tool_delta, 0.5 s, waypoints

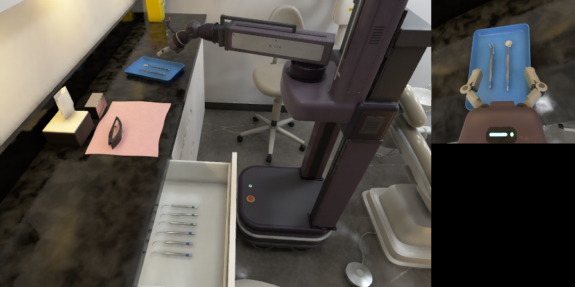R -247 566 1231, -79 60 14, 29 16 94, 70. Camera 914, 0 68 73, 100 0 0

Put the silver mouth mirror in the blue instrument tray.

R522495483500500500500
